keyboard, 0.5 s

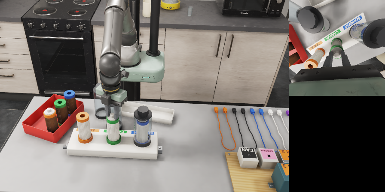R -107 731 869, 0 100 0, 88 0 -47, 26. Base. Camera 911, 1 59 81, 100 -2 0

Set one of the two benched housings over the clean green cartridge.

> r30 w1 q18
